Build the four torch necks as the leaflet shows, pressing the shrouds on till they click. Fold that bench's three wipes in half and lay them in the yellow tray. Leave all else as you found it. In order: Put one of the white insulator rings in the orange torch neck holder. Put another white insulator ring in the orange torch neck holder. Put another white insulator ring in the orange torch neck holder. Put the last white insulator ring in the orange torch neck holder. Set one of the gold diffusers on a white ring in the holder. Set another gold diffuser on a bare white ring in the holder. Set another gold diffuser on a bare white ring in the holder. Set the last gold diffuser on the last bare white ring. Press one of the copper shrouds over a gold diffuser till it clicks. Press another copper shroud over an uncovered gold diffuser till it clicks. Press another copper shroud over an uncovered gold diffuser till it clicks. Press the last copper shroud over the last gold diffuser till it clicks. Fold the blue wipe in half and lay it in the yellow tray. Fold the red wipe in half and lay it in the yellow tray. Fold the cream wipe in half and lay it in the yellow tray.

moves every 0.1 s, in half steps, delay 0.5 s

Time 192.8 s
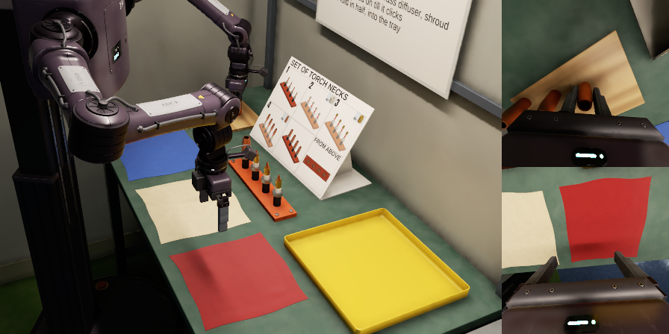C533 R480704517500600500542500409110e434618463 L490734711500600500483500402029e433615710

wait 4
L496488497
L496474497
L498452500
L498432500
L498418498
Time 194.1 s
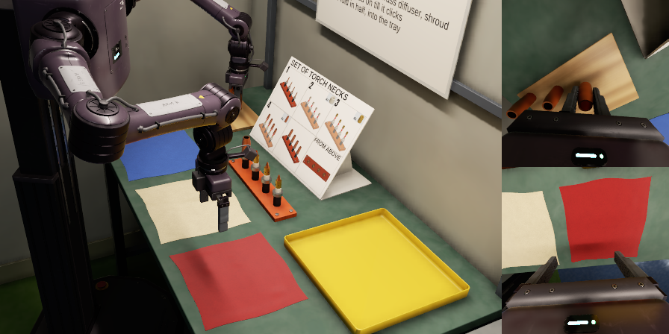C533 R480704517500600500542500409110e434618463 L490727711500600500483500402026e430614711

L495478418
L492486407
L493486405
L493486405
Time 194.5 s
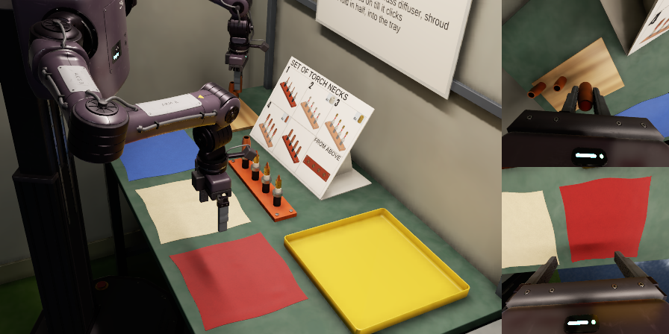C533 R480703517500600500542500409110e434618463 L490709708500600500483500402026e422611714

Re504500501 L492486407e539492489
L492486407
L494486408
L496490408
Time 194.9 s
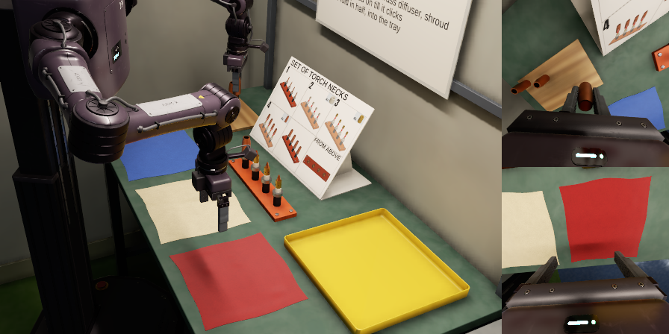C533 R480704517500600500542500409110e434618463 L489704690500600500483500402026e423610713

L504492409
L514494409
L524498413
L530502414e579494445
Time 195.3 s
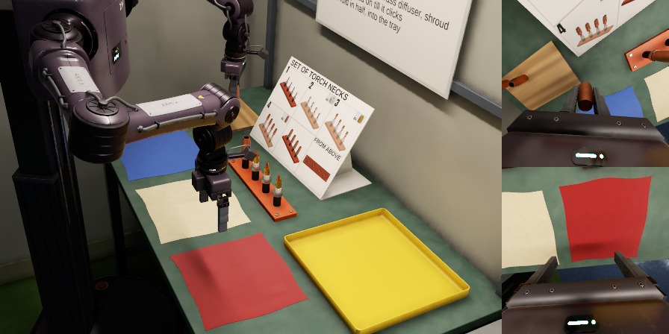C533 R480704517500600500542500409110e434618463 L488702670500600500483500402026e431609711

L530502412
L530500412
L528502414
L530500414
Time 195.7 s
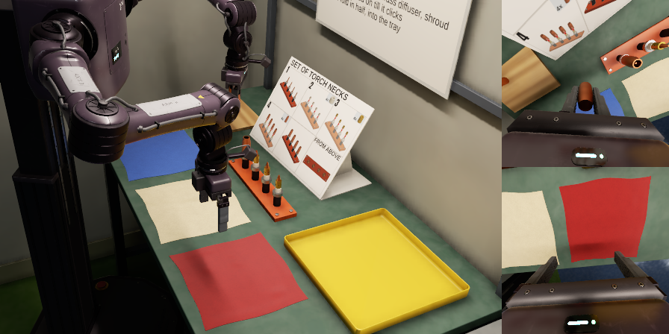C533 R480704517500600500542500409110e434618463 L490700649500600500483500402026e445609705

L527500416e556502427
L526500423e545500429
L522500435e534504437
L514500454e525498454
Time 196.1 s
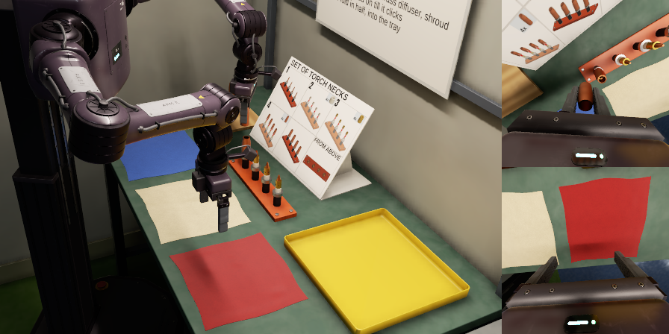C533 R480704517500600500542500409110e434618463 L497701630499600500483500402026e461608692

L509500475e514490468
L502498490
L498498500
hold
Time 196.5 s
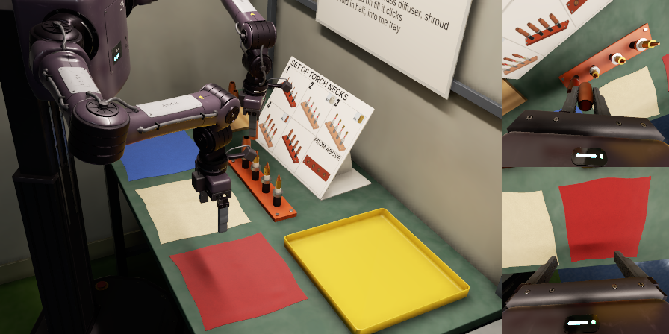C533 R480704517500600500542500409110e434618463 L504702612499600500483500402026e473609676

hold
hold
hold
hold
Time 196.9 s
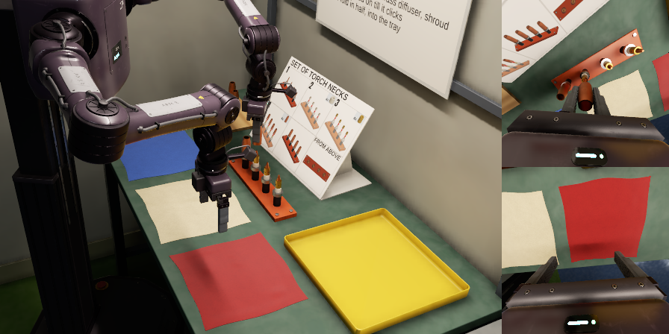C533 R480704517500600500542500409110e434617463 L506702606500600500483500402026e476608669

L497498504
hold
L497498504
hold
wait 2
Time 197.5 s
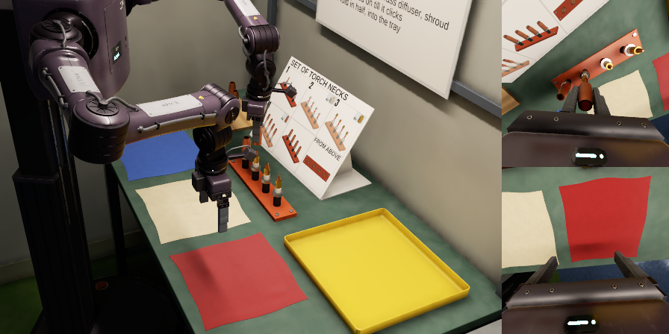C533 R480704517500600500542500409110e434617463 L506702606500600500483500402026e476608669

L498508502
L498518502
L498524502
L500524502
L497520504
L498514502
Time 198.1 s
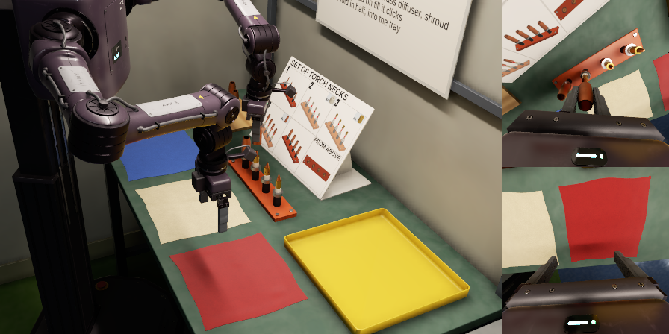C533 R480704517500600500542500409110e434617463 L506702607500600500483500402026e476608669

L498506502
hold
hold
L498500502
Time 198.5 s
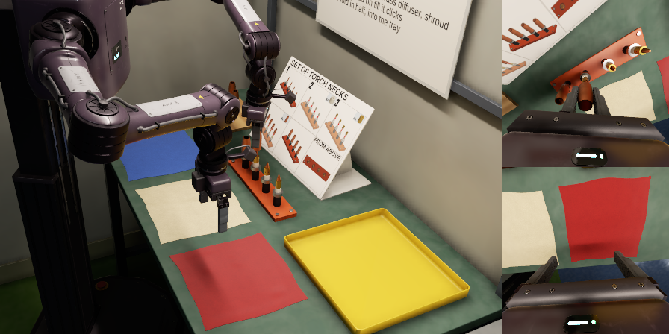C533 R480704517500600500542500409110e434617463 L506707607500600500483500402026e476611668

L497504504
L497508504
L498508502
L498508500
L498508502
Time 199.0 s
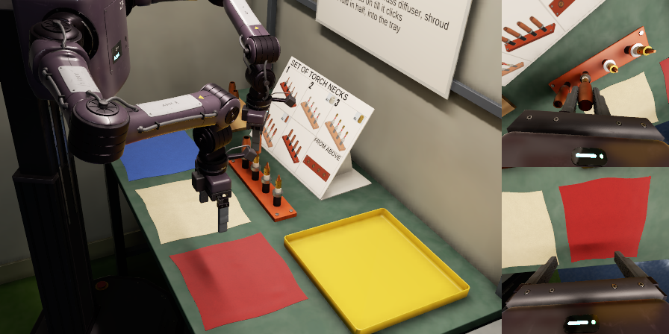C533 R480704517500600500542500409110e434617463 L506710607500600500483500402026e476612668

L498508502
L498508502
L498508502
L498508502
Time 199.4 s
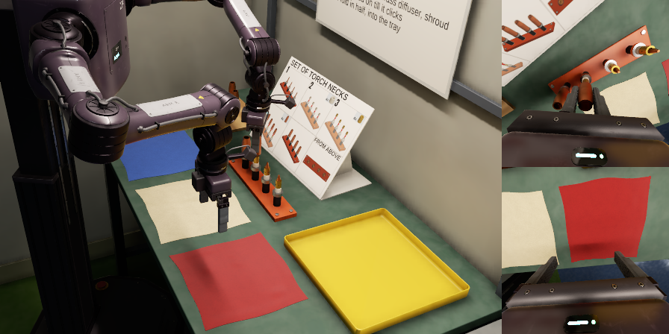C533 R480704517500600500542500409110e434617463 L506711607500600500483500402026e476613668

L498508502
L498508502
L498506500
L498506500
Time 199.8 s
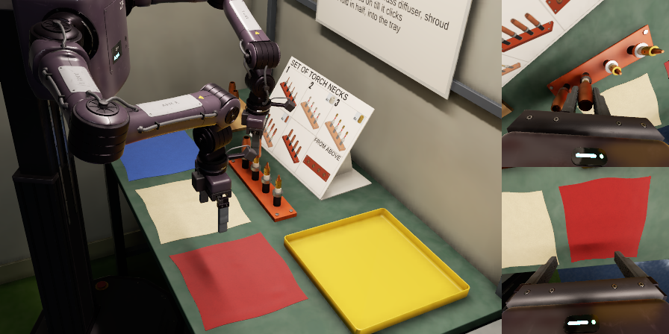C533 R480704517500600500542500409110e434617463 L506714607500600500483500402026e476614668

L498508502
L498510502
L498508502
L498508502
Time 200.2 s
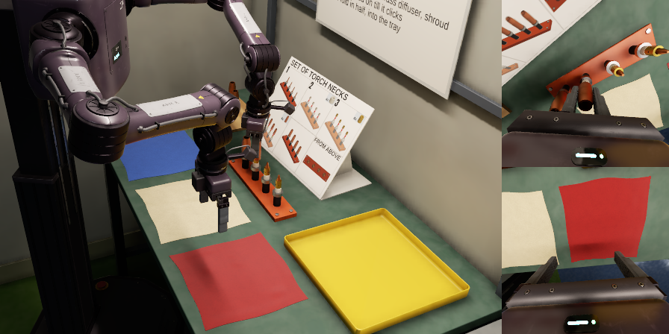C533 R480704517500600500542500409110e434617463 L506716607500600500483500402026e476615667

L498508502
L498508502
L498508502
L498508502
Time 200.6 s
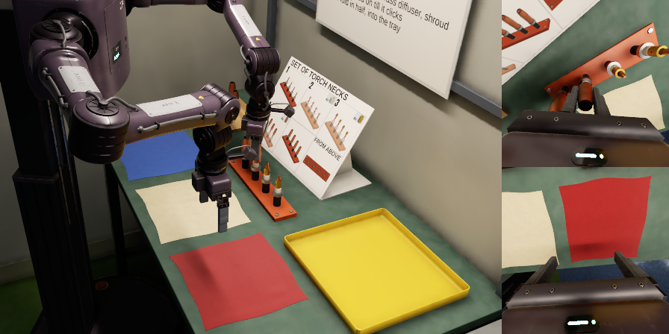C533 R480704517500600500542500409110e434617463 L506718607500600500483500402026e477617667

L498506502
hold
hold
L498498502500500498493
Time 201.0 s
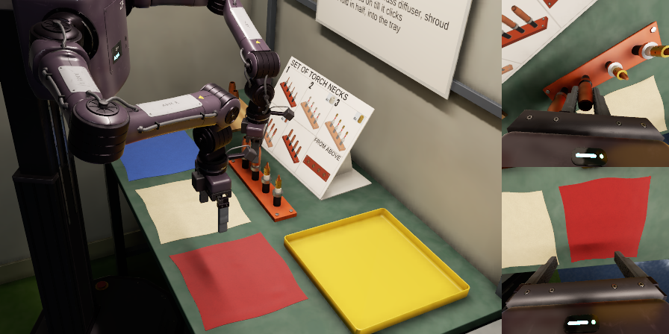C533 R480704517500600500542500409110e434617463 L506720607500600500483500402026e477618666

hold
hold
L498498502500500500504
hold
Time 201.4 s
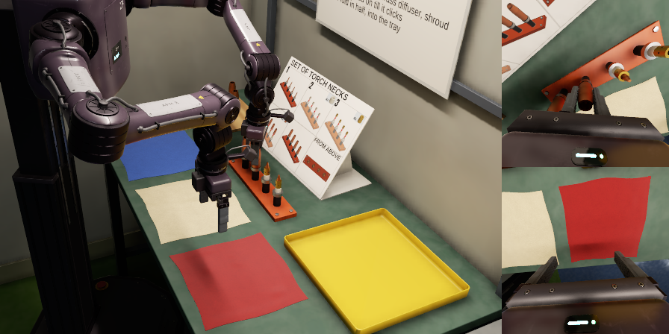C533 R480704517500600500542500409110e434617463 L506722607500600500483500402026e477619666

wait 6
L498500502
L498502502
hold
L497504504
L497506504
L497508504
hold
L498510502
L498512502
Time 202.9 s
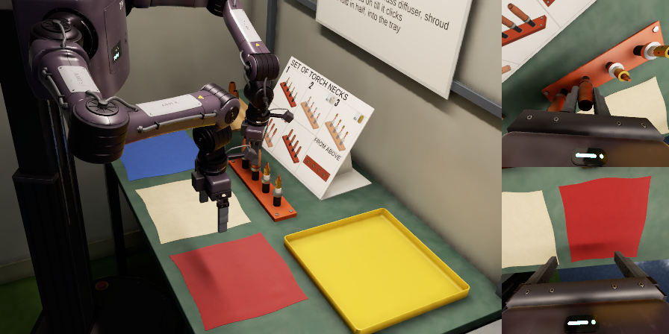C533 R480704517500600500542500409110e434617463 L506722607500600500483500402026e477619666

Le504504491
L497514504
hold
L495512503
hold
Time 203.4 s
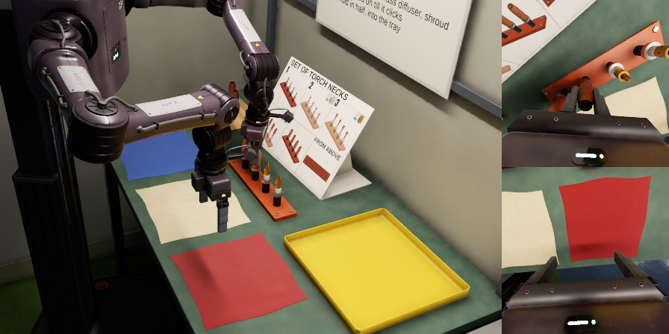C533 R480704517500600500542500409110e434617463 L506722607500600500483500402026e477619666

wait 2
L495514503
hold
L495514503
L495514503
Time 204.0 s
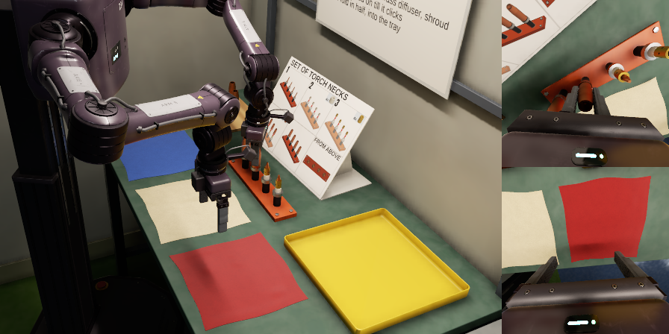C533 R480704517500600500542500409110e434618463 L506722607501600500483500402026e477619665

hold
L495514503
hold
hold
hold
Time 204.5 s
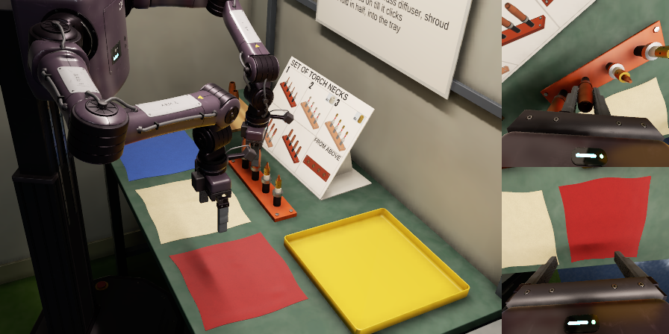C533 R480704517500600500542500409110e434618463 L506723607501600500482500402026e477619666

L495508503
L495504503
L495502503
L495498503
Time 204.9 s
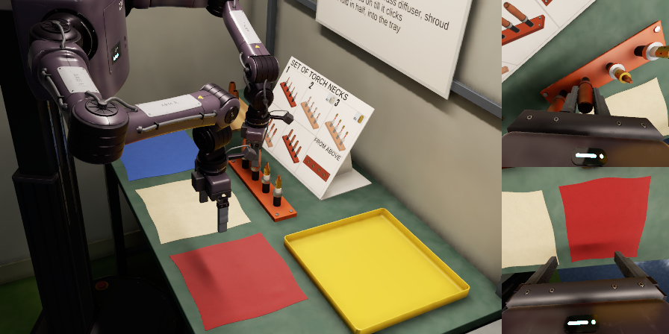C533 R480704517500600500542500409110e434618463 L506723607501600500482500402026e477619665

L495496503
L495494503
L495492503
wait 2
L496498501500500500500
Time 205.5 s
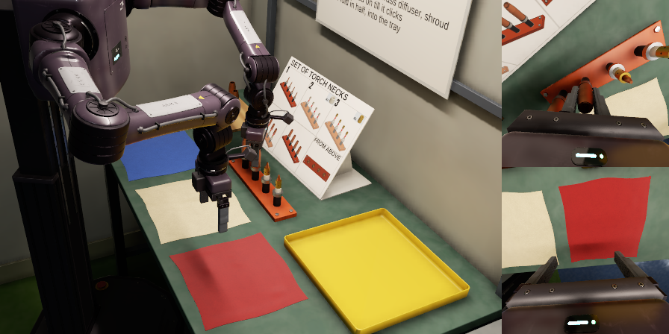C533 R480704517500600500542500409110e434618463 L506723607501600500482500402026e477619666

hold
hold
hold
L498498502
hold
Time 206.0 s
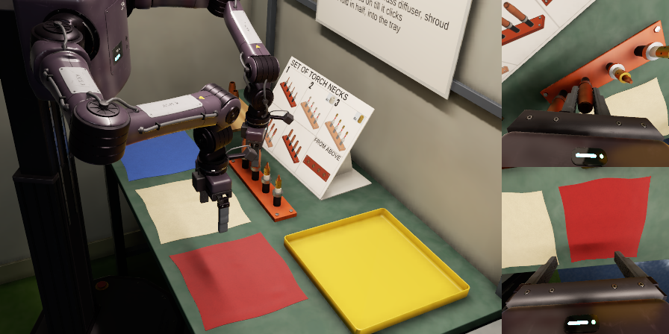C533 R480704517500600500542500409110e434617462 L506723607501600500482500402026e477619666

hold
hold
L498498502500500500511
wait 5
L498496502
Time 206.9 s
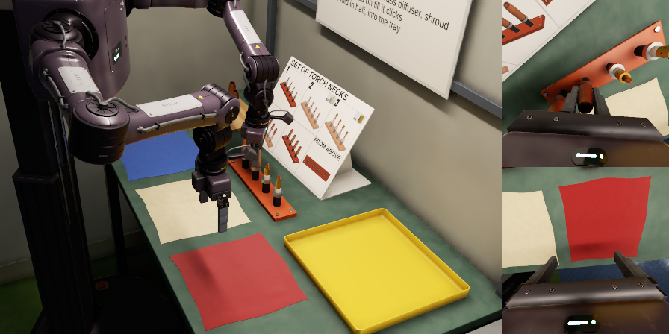C533 R480704517500600500542500409110e434617463 L506723607501600500482500402026e477619666

L497486504
L497470504
L496448501
L497432504
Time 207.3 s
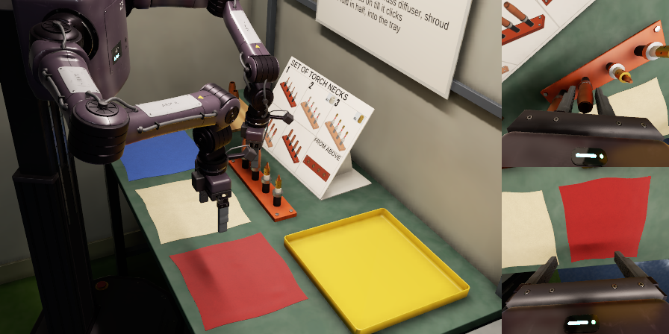C533 R480704517500600500542500409110e434617463 L506723607501600500482500402037e477619666

L494426511
L489432525e491464527
L481458549e480472545
L472484576
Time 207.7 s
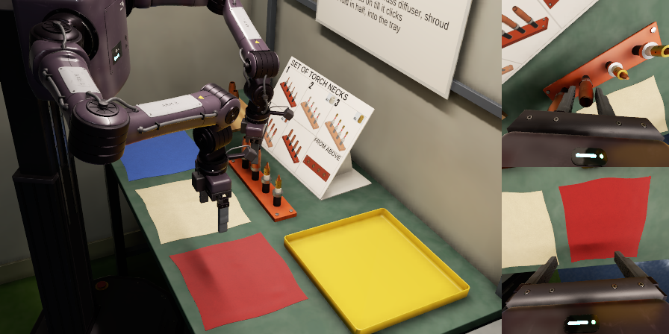C533 R480704517500600500542500409110e434617463 L506717607501600500482500402037e476616668

L466498589
L465502593
L465502591
L465502591
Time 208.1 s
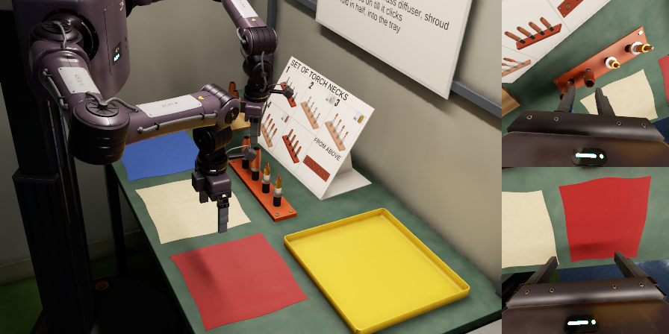C533 R480704517500600500542500409110e434618463 L504704611501600500482500402037e475610672

L464502589e432496559
L464502589e432494553
L466502589
L469504592
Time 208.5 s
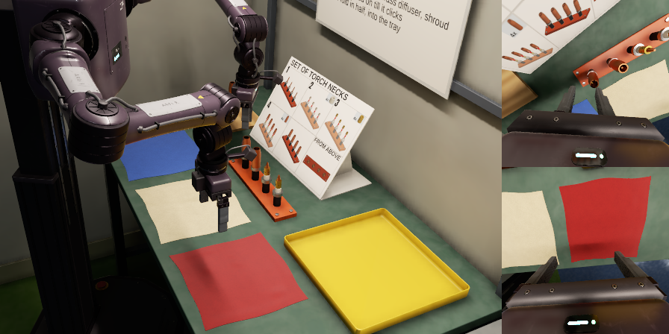C533 R480704517500600500542500409110e434618463 L497703630501600500482500402037e464609688

L479504594
L489504594
L495504593
L497504593
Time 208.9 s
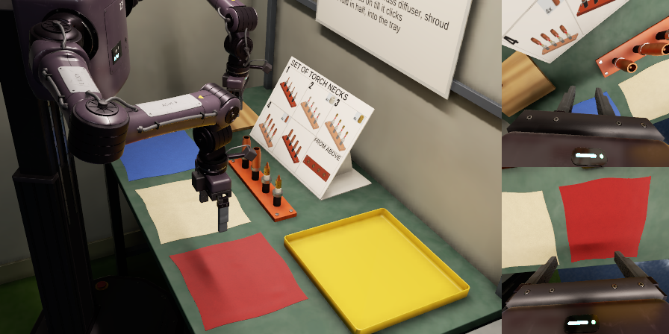C533 R480703517500600500542500409110e434617463 L490704650501600500482500402037e448608703

L499506595
L499506595
L499504593
L501504594
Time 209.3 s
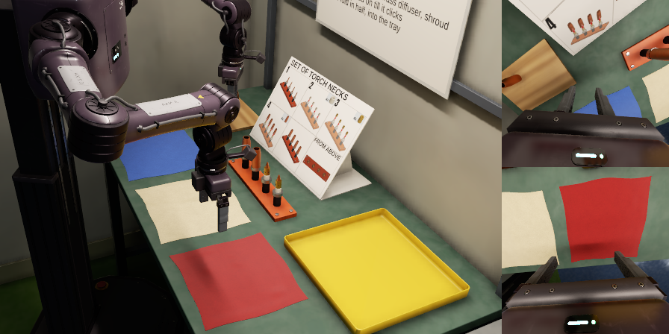C533 R480704517500600500542500409110e434617463 L486705671501600500482500402037e431609711

L499504593
L499504593
L499504593
L498510587
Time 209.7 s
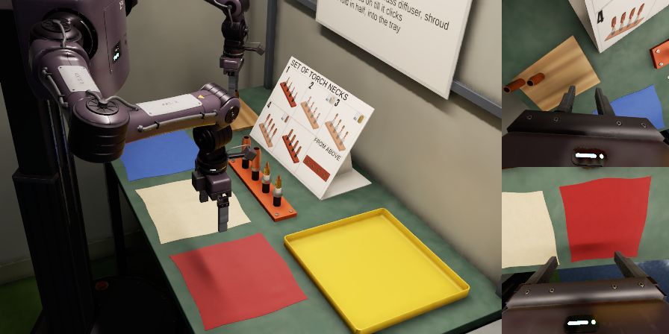C533 R480704517500600500542500409110e434617463 L486706693500600500482500402037e421610714

L498528567
L500548543
L499562518
L498562502e536506492
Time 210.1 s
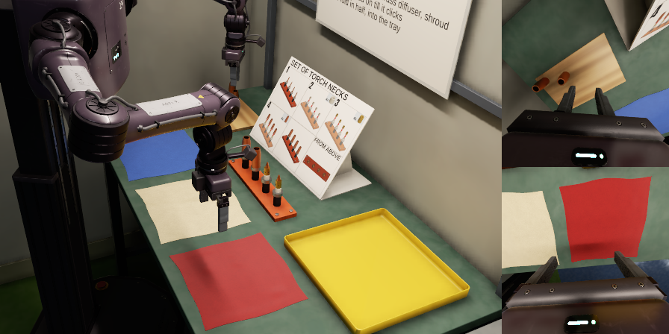C533 R480704517500600500542500409110e434617463 L487708714500600500482500402037e418611714

L498546498
L498528498
L496522499
L496522497
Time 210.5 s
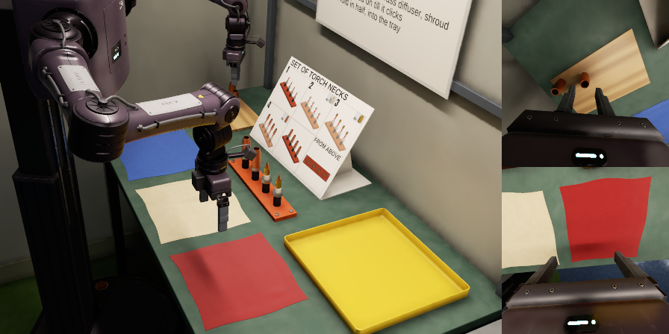C533 R480704517500600500542500409110e434617463 L487718728500600500482500402037e423612713

L496522497
L498522500
L498518498
L498514498
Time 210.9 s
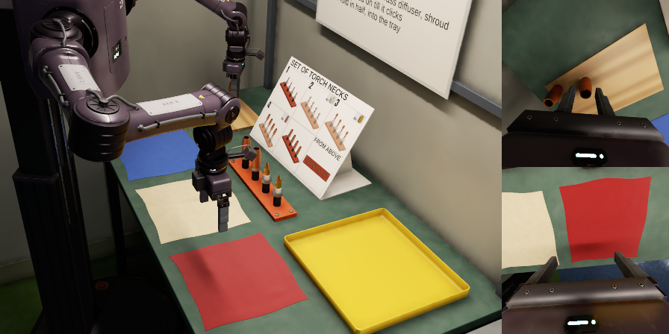C533 R480704517500600500542500409110e434617463 L487727728500600500482500402037e428613712

L498510500500500500500
L498504498
L498500498
hold
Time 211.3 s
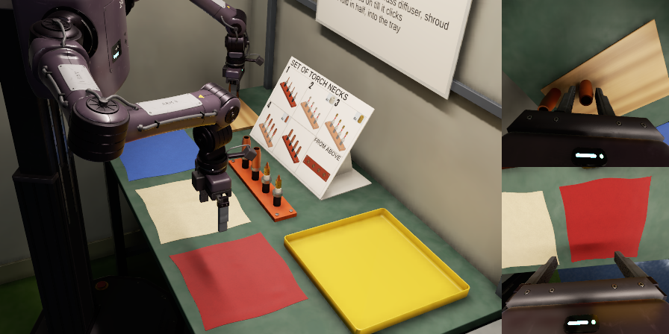C533 R480704517500600500542500409110e434617463 L487732728500600500482500402037e430615711

hold
hold
hold
L499498496
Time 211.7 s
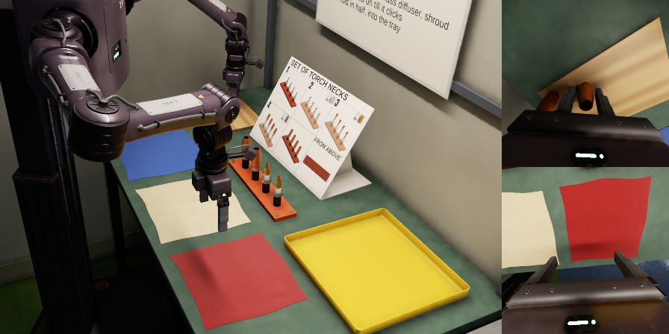C533 R480704517500600500542500409110e434617463 L487734728500600500482500402037e432616711

L499496494
hold
hold
L496498497500500500497
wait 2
L498498500500500500497
hold
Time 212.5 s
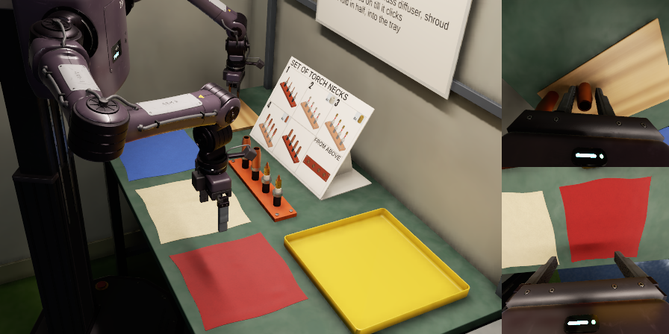C533 R480704517500600500542500409110e434617463 L487734727500600500482500402037e432616711

L498498498500500500497
hold
L498498498500500500497
hold
L498498498500500500497
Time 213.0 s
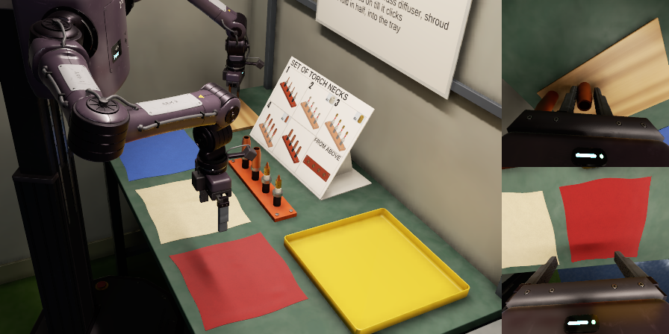C533 R480704517500600500542500409110e434617463 L487734728500600500482500402032e432616711

hold
hold
hold
hold
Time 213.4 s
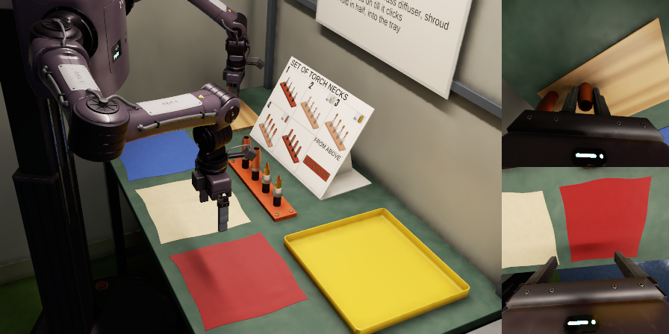C533 R480704517500600500542500409110e434617463 L487734728500600500482500402027e432616711

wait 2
L496488497
L496474497
L498454500
L498436500
L496422497
L497414495
L499420486
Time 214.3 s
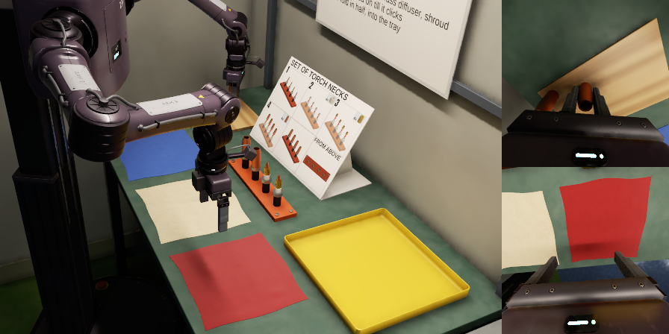C533 R480704517500600500542500409110e434617463 L487732727500600500482500402026e430615711

L499436469
L498458445
L498478422
L498488412
